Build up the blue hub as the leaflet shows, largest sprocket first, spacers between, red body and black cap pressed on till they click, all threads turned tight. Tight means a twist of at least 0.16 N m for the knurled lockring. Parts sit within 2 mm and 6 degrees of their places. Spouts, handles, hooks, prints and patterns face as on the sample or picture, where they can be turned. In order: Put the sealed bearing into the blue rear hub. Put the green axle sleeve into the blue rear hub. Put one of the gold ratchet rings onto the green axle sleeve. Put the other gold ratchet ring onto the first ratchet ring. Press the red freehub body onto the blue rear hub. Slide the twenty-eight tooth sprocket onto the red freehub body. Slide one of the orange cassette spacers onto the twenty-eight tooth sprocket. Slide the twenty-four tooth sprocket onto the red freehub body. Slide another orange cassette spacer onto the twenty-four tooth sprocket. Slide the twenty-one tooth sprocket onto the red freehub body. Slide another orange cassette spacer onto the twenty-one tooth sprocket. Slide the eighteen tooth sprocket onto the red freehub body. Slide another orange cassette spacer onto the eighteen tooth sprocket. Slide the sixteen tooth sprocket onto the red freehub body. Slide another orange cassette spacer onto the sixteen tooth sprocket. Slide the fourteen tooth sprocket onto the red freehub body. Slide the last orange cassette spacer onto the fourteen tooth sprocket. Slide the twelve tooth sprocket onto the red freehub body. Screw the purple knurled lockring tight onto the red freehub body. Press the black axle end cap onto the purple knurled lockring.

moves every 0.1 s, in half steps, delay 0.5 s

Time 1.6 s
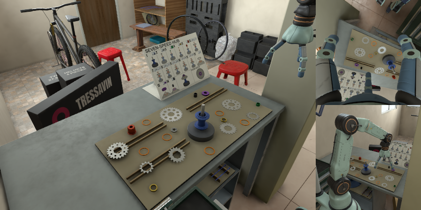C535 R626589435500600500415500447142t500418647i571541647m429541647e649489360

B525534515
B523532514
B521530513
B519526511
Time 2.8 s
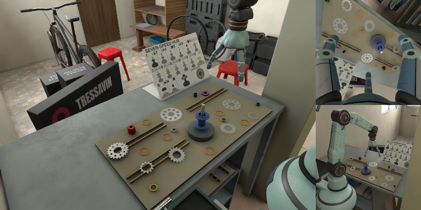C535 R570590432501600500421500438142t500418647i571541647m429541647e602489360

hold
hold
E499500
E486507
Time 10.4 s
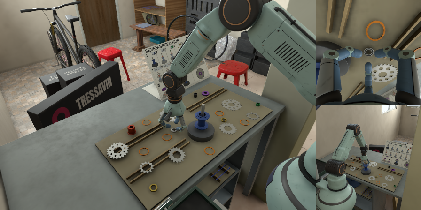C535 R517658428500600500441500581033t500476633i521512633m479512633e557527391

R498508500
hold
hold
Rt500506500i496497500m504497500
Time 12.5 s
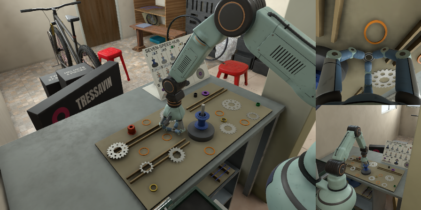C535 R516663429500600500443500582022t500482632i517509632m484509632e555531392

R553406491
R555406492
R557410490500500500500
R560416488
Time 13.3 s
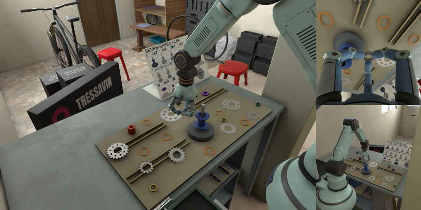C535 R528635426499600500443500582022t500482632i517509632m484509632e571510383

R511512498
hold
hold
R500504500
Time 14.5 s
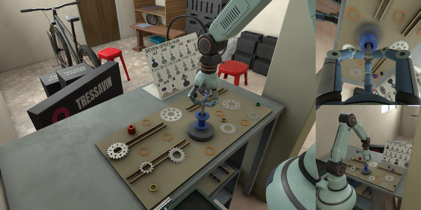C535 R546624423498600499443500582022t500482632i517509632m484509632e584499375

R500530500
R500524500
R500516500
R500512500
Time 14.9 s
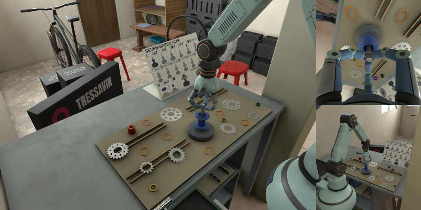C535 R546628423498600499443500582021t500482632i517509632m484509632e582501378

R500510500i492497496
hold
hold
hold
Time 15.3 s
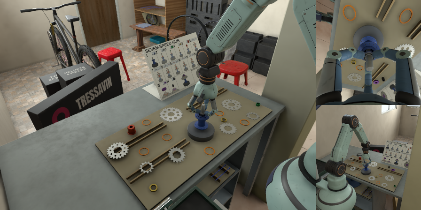C535 R546635423498600499443500582021t500482632i517509632m484509632e580504381

Rt500502499i496499498m504499498
Rt500499500i500499500m501500500
Rt500498500i502501500m498501500
Rt500496500i504502500m496502500
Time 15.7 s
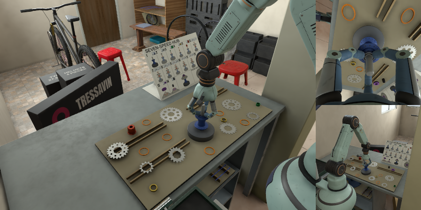C535 R546637423498600499443500582021t500482632i517510632m484509632e579505382

Rt500494500i505503500m494503500
hold
Ri502501500
Ri500501500m499501500
R500494500t500500501
R500482500
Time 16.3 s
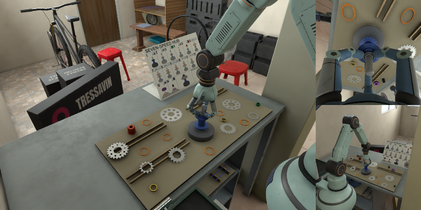C535 R546637423498600499443500582026t500479632i519510632m482510632e579505382

R502460500
R502434500
R516430510500494500500t500505500i496497500m504498500
R544452524500484500500
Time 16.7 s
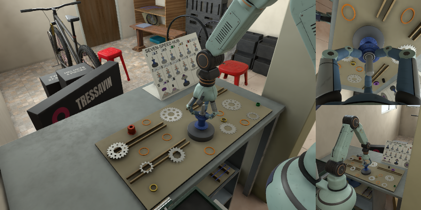C535 R546637423498600499443500582035t500475632i522512633m478512632e579505382

R567484539500474500500t500500499i499499499m501500499
R582514549500468498500t500502498i496498498m504498498
R589530552500466498500t500500499i499499500m501499500
R589534552500466498500t500502499i496498499m504498499
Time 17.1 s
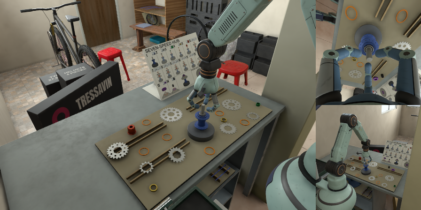C535 R547626423498600500443499582035t500475633i522513633m478512632e582501377

R589534552502466498500t500504498i494497497m506497497
R589534552502466498500t500500501i499500500m501500500
R589534550502466498500t500499502i502502502m498501502
R589534552502466498500
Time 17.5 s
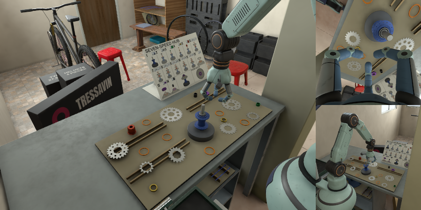C535 R562624432498600499427499569026t500479631i518510631m482510631e589498378

R589534552500466498500
R589534552500466498500
R589534550502466498500i501500500
R591534551502466498500
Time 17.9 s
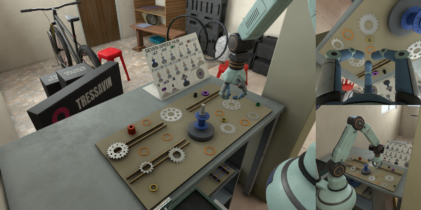C535 R581632443498600499412499548020t500481631i515509631m485509630e595502387

R589534552502466498500
R587534552502466498500
R582538549502468498500
R569544540502474498500
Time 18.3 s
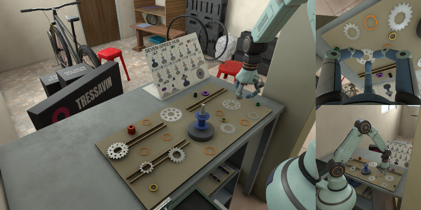C535 R598638453499600498404499527024t500480633i517510632m483510632e603509398

R545544526502482498500
R522538513
R507524504500498498500
R500510500
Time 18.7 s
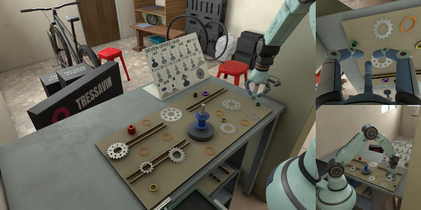C535 R621647465499600499400499499025t500479633i518510632m483510632e613517408

R498502500
hold
R500500500
R500504498
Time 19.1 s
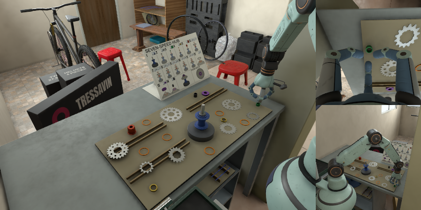C535 R629655470499600499401499488025t500479633i518510632m483510632e619526414

R499512496
R499520496
R499522496
R500520498
R500518500
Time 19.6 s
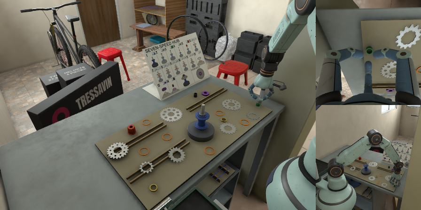C535 R629656470500600499401500487025t500479633i518510632m483510632e619527415

R500512500
R500506500
hold
Rt500505500i496497500m504498500
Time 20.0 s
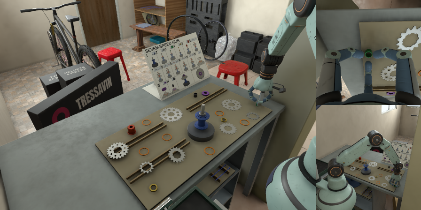C535 R629660469500600499401500488025t500479633i518510632m483510632e619529416

hold
Rt500505500i496498500m504498500
Rt500502500i495498500m504497500
Rt500501499i497498498m503498498
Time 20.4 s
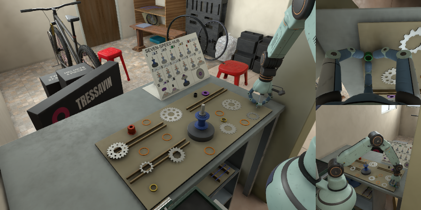C535 R629662469500600499401500488025t500479633i518510632m483510632e619531417

Rt500504497i494496495m507496495
Rt500507495i490494492m510495492
Rt500507495
hold
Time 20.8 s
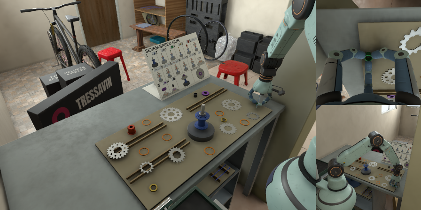C535 R629662469500600499401500488018t500483633i515508633m486508633e619531417

hold
R500492500i491494494
R498480500
R489462494
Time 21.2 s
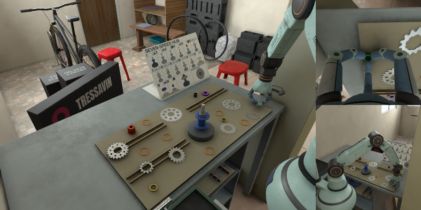C535 R629662469500600499401500488014t500484632i513507632m487507632e619531417

R473450484
R445450470
R422456456
R411462450
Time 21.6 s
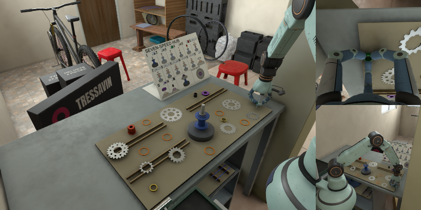C535 R629662469500600500401500488014t500485632i513508632m487507632e619530417

R409462449
R411462450
R409462449
R409462449
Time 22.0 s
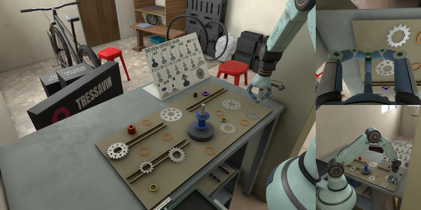C535 R625654467500600500401500488014t500485632i513508632m487507632e615522411

R411462450
R411464448
R409464447
R409462449
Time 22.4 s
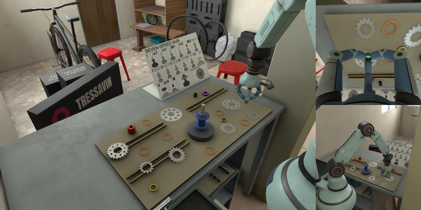C535 R603644455500600500401500488014t500485632i513508632m487507632e605512402

R409462449
R411462450
R411462450
R416466453
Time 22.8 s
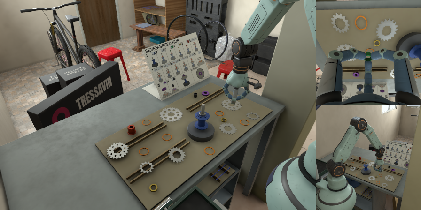C535 R583636444500600500401500488014t500485632i513508632m487507632e596505391

R425472459
R445486472i492493494m510496494
R469498483
R487504493
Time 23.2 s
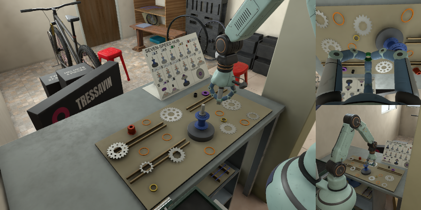C535 R563627433501600500401501488014t500485632i513508632m487507632e589500380

hold
hold
hold
R500504500
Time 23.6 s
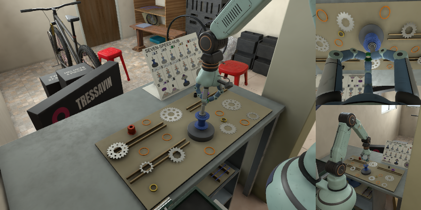C535 R548622424501600500401501488014t500485632i513507632m487507632e585498374

R500508500
R500510500
R500512500
R500518500
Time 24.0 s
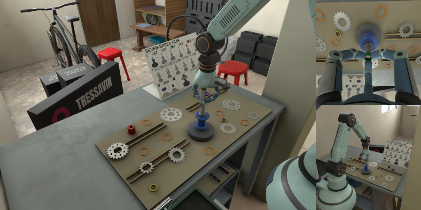C535 R546622423500600500401500488014t500485632i514507632m488507632e584499374

R500524500
R500528500
R500530500
R500530500
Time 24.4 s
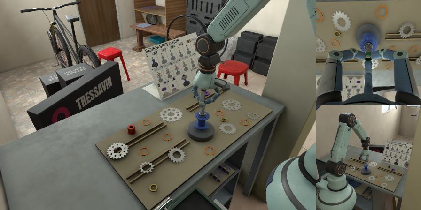C535 R546624423500600500401500488014t500485632i514507632m488507632e584499375

R500526500
R502522500
R502514500
R500510500
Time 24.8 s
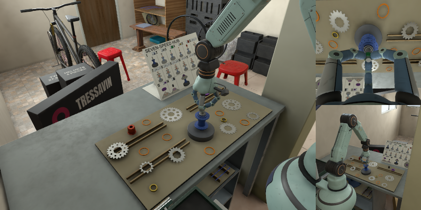C535 R546629423500600500401500488014t500485632i514507632m488507632e582501377

R500508500
R502506500
hold
Rm509494494
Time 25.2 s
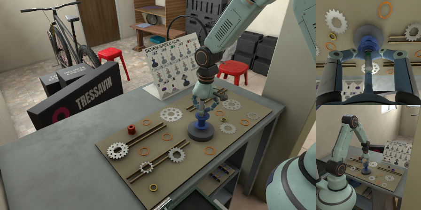C535 R546634423500600500401500488014t500485632i514507632m488507632e579504380

hold
hold
hold
R500500500
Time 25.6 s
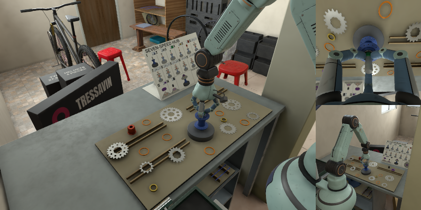C535 R546636423500600500401500488014t500485631i514507632m488508632e579504381

hold
hold
R502500500
hold
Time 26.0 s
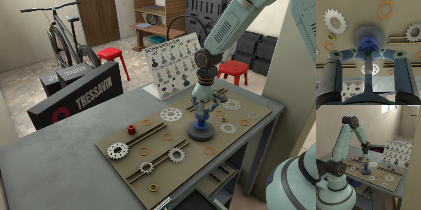C535 R546636423500600500401500488014t500485631i514507632m488507632e578504381

R500500500
hold
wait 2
Rt500504498i494496496m506496496
Rt500501499i498499499m502499499
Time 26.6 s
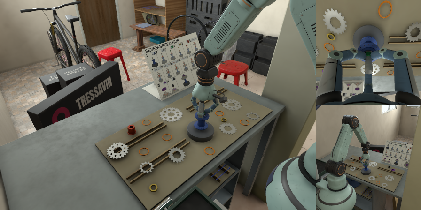C535 R545636423500600500401500488014t500485631i514507632m487507632e578504381

Rt500498500i501501500m499501500
Rt500496500i503501500m497502500
Rt500496500i504502500m496502500
Ri503501500
Ri502501500
Rt500499500i501501500m498501500
R500496500
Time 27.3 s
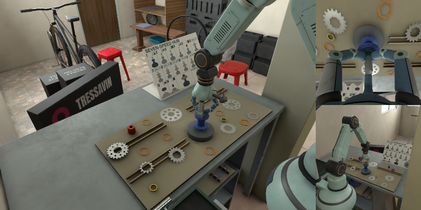C535 R545636423500600500401500488015t500484632i514508632m487507632e578504381

R502484500t500499501
R502466500
R500440498
R490430488500498500500t500497500i503502500m497502500
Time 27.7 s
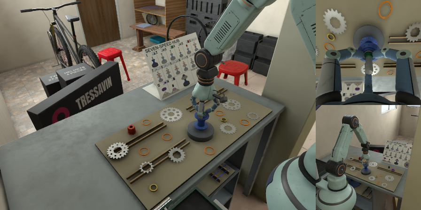C535 R546636423500600500401500488024t500480632i518510632m483510632e578505381

R468456458500494500500
R447494433500490500500
R437520421500486500500t500499500
R435534420498486500500
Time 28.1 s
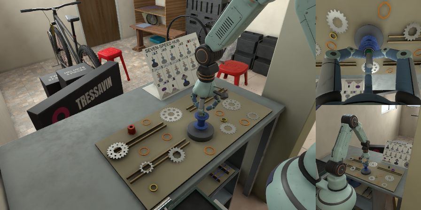C535 R546632423500600500401500488026t500479632i518510632m482510632e580503379

R439538421498486500500
R438540419500486500500
R436540418500488502500
R437540421498488502500
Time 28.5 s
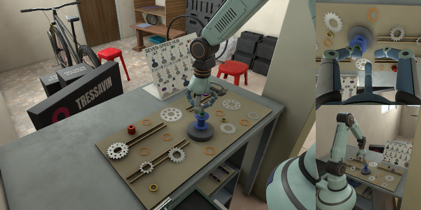C535 R538624413500600500402500482032t500476632i521512632m479512632e581498371

R437538421498486502500
R437538421500486502500
R438538419500488502500
R438538419500488502500
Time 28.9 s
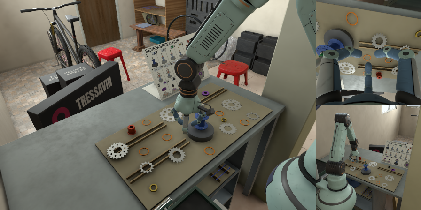C535 R526631398501600501404501473033t500476632i521512632m479512632e572501367

R435538420500486502500
R441540426498486502500
R449548436498490500500
R462550451500492500500
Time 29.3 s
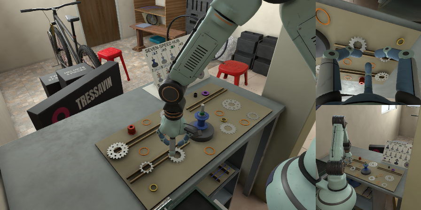C535 R510641378501600501407501463033t500476632i521512632m479512632e560507362

R477542473
R492528492
R500514498
hold
